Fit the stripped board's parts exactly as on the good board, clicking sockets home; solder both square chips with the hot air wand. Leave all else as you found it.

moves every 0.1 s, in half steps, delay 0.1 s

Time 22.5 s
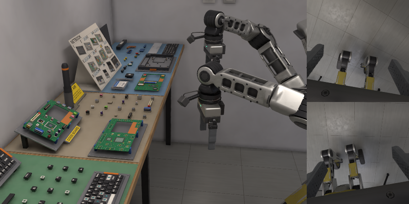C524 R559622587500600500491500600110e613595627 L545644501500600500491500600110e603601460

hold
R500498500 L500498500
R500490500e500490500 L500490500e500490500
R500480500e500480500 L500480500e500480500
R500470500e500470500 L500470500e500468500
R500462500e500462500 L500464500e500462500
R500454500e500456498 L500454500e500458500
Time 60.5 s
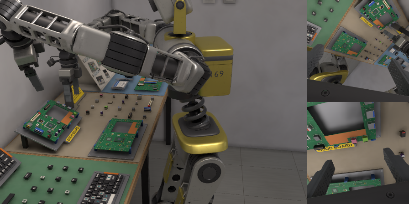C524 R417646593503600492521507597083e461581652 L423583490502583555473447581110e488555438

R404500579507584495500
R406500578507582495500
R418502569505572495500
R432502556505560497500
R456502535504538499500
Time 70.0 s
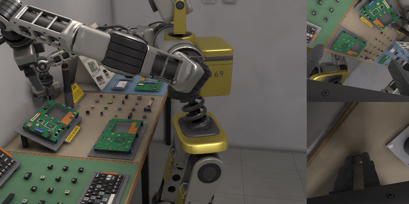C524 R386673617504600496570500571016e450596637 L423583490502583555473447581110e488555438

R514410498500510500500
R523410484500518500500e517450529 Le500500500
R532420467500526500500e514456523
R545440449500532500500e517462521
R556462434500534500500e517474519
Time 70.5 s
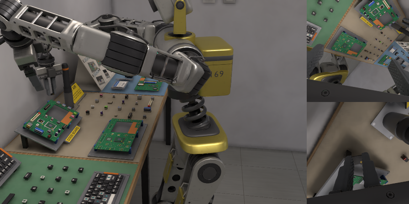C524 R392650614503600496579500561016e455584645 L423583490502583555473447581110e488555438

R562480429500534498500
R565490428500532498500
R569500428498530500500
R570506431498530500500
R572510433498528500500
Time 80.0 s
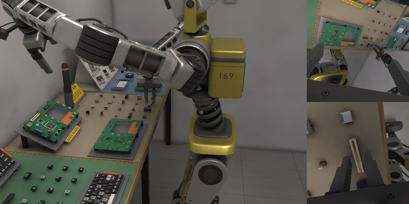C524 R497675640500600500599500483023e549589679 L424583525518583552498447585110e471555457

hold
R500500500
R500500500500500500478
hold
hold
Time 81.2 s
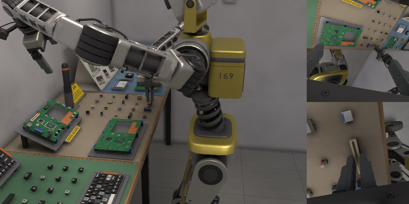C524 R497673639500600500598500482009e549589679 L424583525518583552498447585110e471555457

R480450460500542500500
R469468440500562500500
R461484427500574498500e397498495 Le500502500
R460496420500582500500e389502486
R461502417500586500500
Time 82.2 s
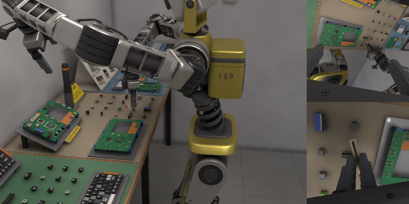C524 R479663603501600501510501401009e507589669 L424583525518584552498448585110e471555457

R459500418500586500500
R459500418500586500500
R459500418500586502500e438514431
R459500418500586502500e445514428
R459500418500586500500e451514427
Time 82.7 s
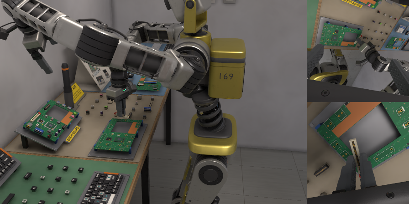C524 R468663581500600501437500423009e487594651 L424583525518584552498448585110e471555457

R461500418500586500500
R459500418500586502500
R460500422500582502500
R473500445500560502500
R485500469500534500500
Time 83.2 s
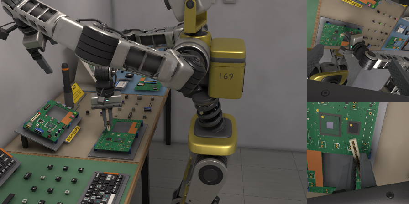C524 R457663560500600501401500488009e476598630 L424583525518583552498448585110e471555457

R489500480498522500500
R489502480498520502500
R490500474500518502500e504548476
R491500478500518502500e523606473
R492506488500518500500e529604474
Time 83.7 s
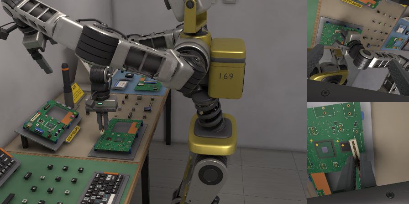C524 R454663553500600500400500508009e475603623 L424583525518583552498447585110e471555457

R493510495500516500500e520562479
Re508526487
hold
hold
hold
hold
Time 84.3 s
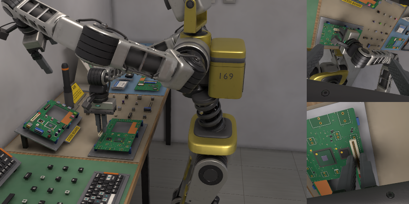C524 R453665552500600500401500517009e479618619 L424583525518583552498447585110e471555457

R500510500
R500522500
R500526502
R500522500
R500516500
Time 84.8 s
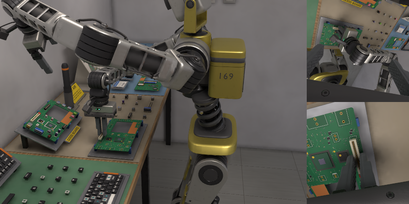C524 R453669552500600500401500517009e480620619 L424583525518583552498447585110e471555457

R500512500
R500508500
hold
R500504500
hold
hold
R500500500
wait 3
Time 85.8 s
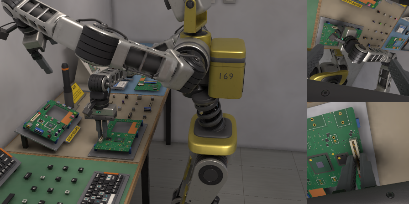C524 R453671552500600500401500517009e480621619 L424583525518583552498447585110e471555457

R500500500500500500510
R500500500500500500507
hold
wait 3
R500496500
R498492500
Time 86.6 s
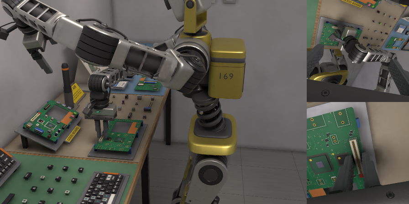C524 R453671552500600500401500517016e480621619 L424583525518583552498447585110e471555457

R498490500
R500492500
hold
hold
R500500500500500500484
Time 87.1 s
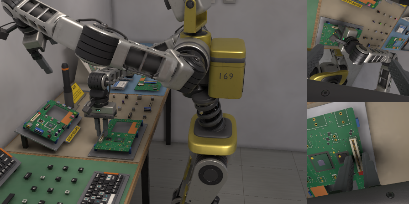C524 R453669552500600500401500517016e480620619 L424583525518583552498447585110e471555457

hold
hold
hold
hold
R500506500
R500512500
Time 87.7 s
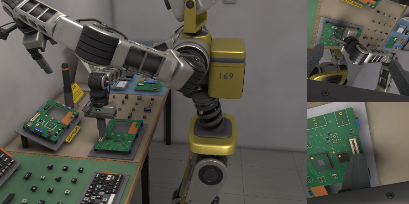C524 R453669552500600500401500517000e480620619 L424583525518583552498447585110e471555457

R500516500
R500522500
R500530500
R500534500
R500536500
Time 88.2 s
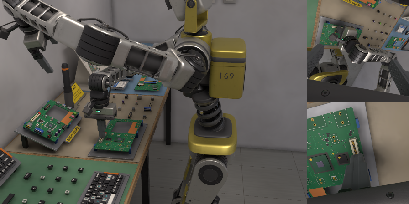C524 R453670552499600500401499517000e480621619 L425583526518584552498447585110e471555457

hold
hold
R500526500
R500516500
R502494502500500498500
R504474511500500498524
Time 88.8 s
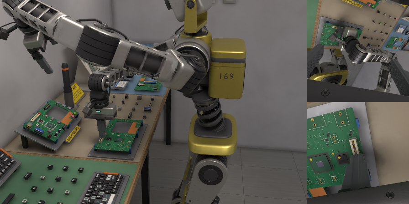C524 R453670552500600500401500517000e480621619 L424583525518583552498447585110e471555457

R513470533
R523482559
R534494589
R541498608
R545500617
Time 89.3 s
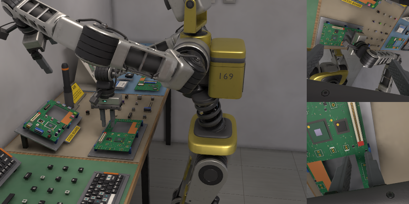C524 R459665567500600500401500517024e483620631 L424583525518583552498447585110e471555457

R547504619
R547512621
R545520617
R541526604
R534526587
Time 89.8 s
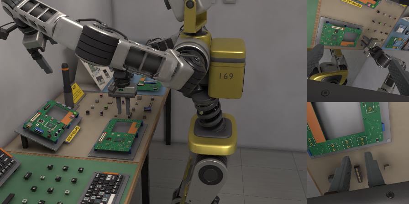C524 R471668598500600500401500517024e504617659 L424583525518583552498447585110e471555457

R521520556
R510512528
R502504511
hold
R500500500
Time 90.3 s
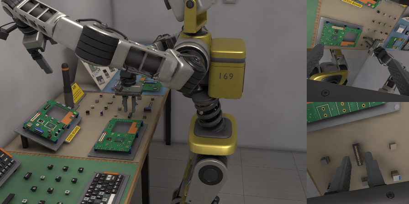C524 R475672609500600500401500517024e516614668 L424583525518583552498447585110e471555457

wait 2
R500510500
R500518500
R500520500
R500516500
R500512500
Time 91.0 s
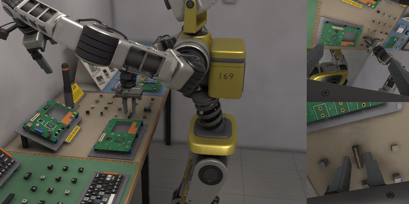C524 R475675609500600500401500517024e517615668 L424583525518583552498447585110e471555457

hold
R500502500
R500500500500500502476
hold
hold
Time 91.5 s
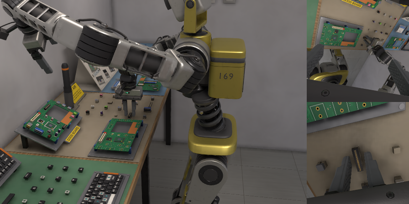C524 R475676609500600500401500517010e517616668 L424583525518583552498447585110e471555457

hold
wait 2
R500492500
R498480498
R493460491
R489446478
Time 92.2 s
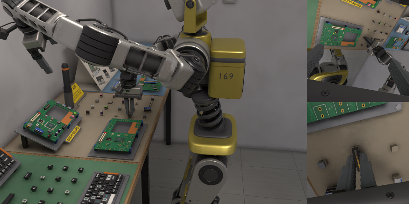C524 R475673609500600500401500517009e517615668 L424583525518583552498447585110e471555457

R474448451e440494470
R462464425
R451482405
R446494396
R449500402
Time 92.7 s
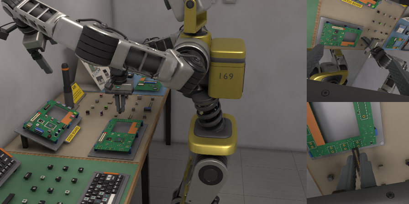C524 R466663591500600500401500517009e501616657 L424583525518584552498448585110e471555457

R459502420
R474506449
R486508475
R495506491
hold
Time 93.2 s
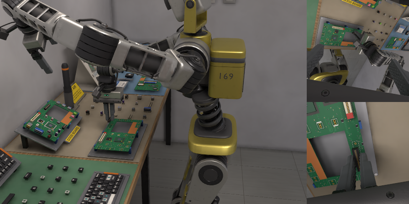C524 R458665576500600500401500517009e488619641 L424583525518584552498448585110e471555457

R500500500
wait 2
R500510502
R500520502
R500524500
R500522500
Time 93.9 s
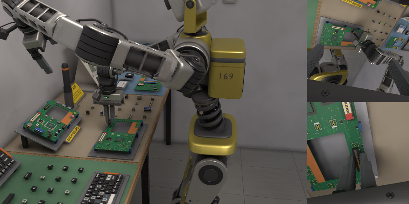C524 R458667576500600500401500517009e488620641 L424583525518583552498447585110e471555457

R502518500
R500512500
R500508500
R500506500
hold
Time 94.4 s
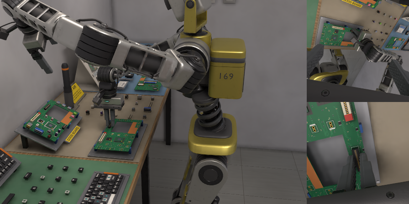C524 R458671576500600500401500517009e489621641 L424583525518583552498447585110e471555457

hold
R500512500
R500520500
R500526500
R500532500500500498500
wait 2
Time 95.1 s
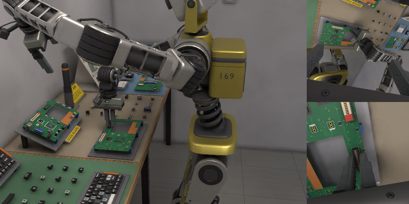C524 R458671576499600500401499517009e489621640 L425583525518584552498447585110e471555457

hold
R500516502
R500504502
R500500500
R500498500
R500496500
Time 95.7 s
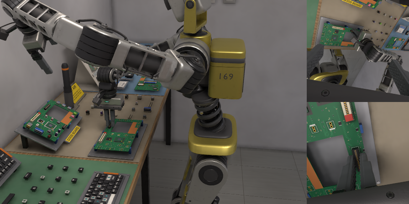C524 R458671576500600500401500517009e489622641 L424583525518583552498447585110e471555457

hold
hold
R500500500
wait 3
R500500500500500500510
R500500500500500500507
hold
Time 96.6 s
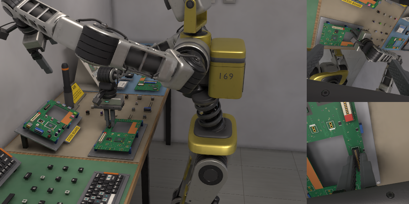C524 R458671576500600500401500517017e489622641 L424583525518583552498447585110e471555457

hold
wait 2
R500488500
R501476504500498500514
R505472519500490500500
R512476540500480500500
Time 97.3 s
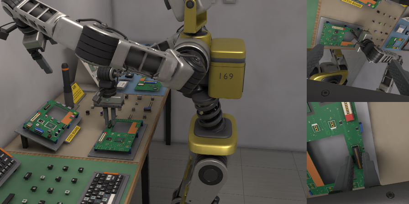C524 R458669576500600500401500516027e489621641 L424583525518583552498447585110e471555457

R521486570500462500500
R530496598500446500500
R537500618500436500500
R540500624500432500500
R540500626500430498500
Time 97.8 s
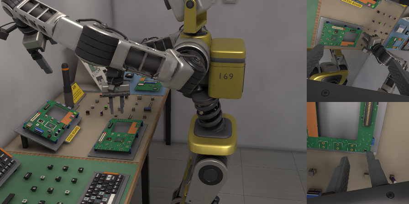C524 R464665597499600500402499478030e501614659 L424583525518583552498447585110e471555457

R540500626500430498500
R540500628500430500500
R540500628502430500500
R540504626502430500500
R538510624500430500500
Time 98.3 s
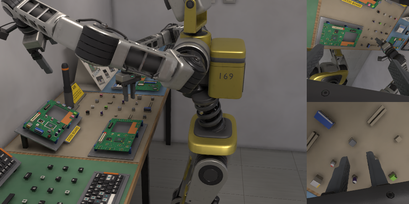C524 R475665631500600500435500424030e530601677 L424583525518583552498447585110e471555457

R534518613500438500500
R529524594502448500500
R520520562502464500500
R511512532500480498500
hold
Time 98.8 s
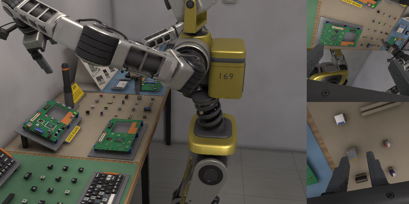C524 R484670657500600500480500402030e549592679 L424583525518583552498447585110e471555457

R500502502
hold
R500500500
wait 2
R500510502
R500520502
R500524500
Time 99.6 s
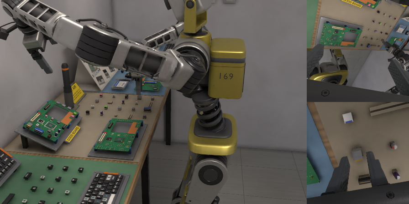C524 R484671659500600500483500402030e549592679 L424583525518583552498447585110e471555457

R500518500
R500512500
R500506500
hold
hold
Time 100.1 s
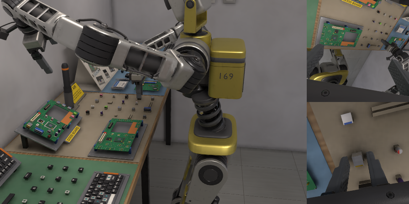C524 R484675659500600500483500402030e548593679 L424583525518583552498447585110e471555457

R500500500500500500470
hold
hold
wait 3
R500490500
R498478498500498500500
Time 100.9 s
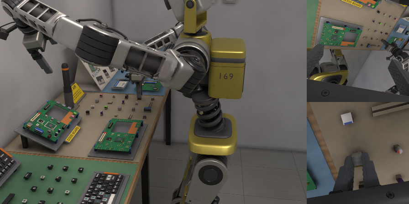C524 R484675659500600500483500402015e548593679 L424583525518583552498447585110e471555457

R496456487500494500500
R493442470500490500500
R486448437500478500500
R475466407500466500500
R470486386500458500500e420532493
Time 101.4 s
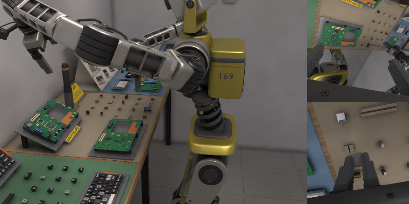C524 R482664652500600500492500400015e547593679 L424583525518583552498447585110e471555457

R466496375500454500500
R467500371500452500500
R469502369498454500500
R469500371498454500500
R467500371500454500500
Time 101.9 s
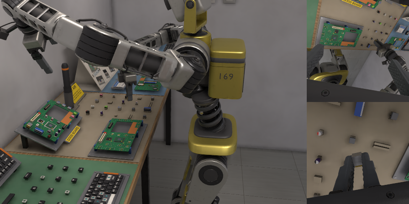C524 R474662619500600500533500406015e521604673 L424583525518584552498448585110e471555457

R465500370500452500500
R467500371498452500500
R469500371498454502500e405510401
R469500371500454502500
R467500369500452502500
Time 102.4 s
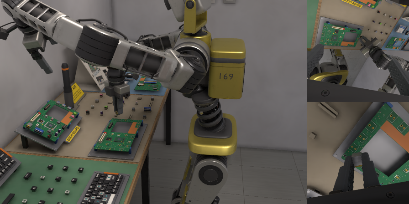C524 R465663585500600500570500428015e492611651 L424583525518584552498448585110e471555457

R467500369498452500500
R467498371498452500500
R468500373498454500500
R472500386498460502500
R475502405498466502500
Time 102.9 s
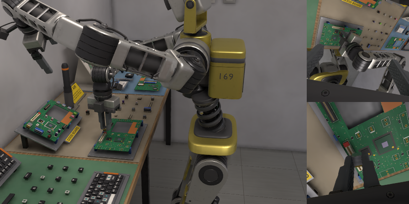C524 R456662550501600501594500465015e476610619 L424583525518584552498448585110e471555457

R484506437498476502500
R491508468498488502500
R496504489500496500500
R498502498
R500500500500500500500
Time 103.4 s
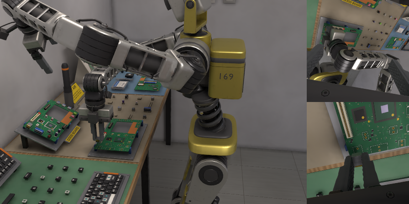C524 R452664535500600500599500483015e474609604 L424583525518584552498448585110e471555457

hold
hold
R500510502
R500522502
R500526500
